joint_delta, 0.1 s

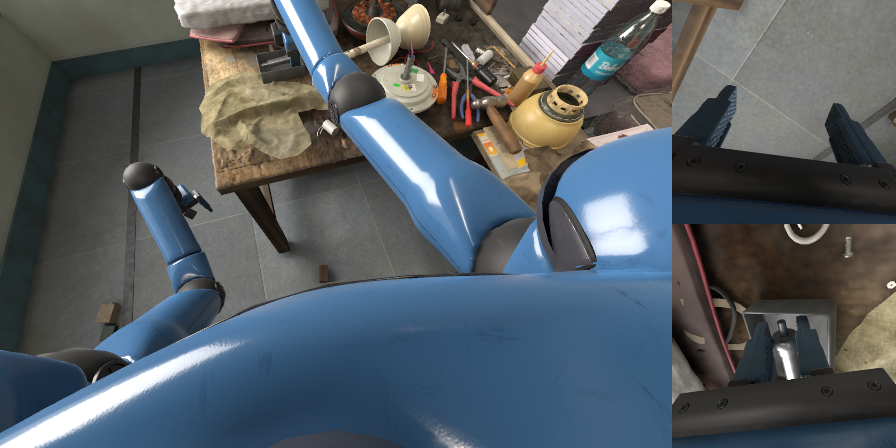R joints -10 71 34 -5 -82 -81, 832 -101 699, 41 -1 -91, -91 -2 -41, 27. L joints 14 19 91 0 -110 15, 532 327 454, 0 0 -100, -48 88 0, 94. Torso joints 273. Camera 87 -16 1175, 38 -11 -92, -28 -96 0

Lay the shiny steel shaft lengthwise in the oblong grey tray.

R500498485501518501473
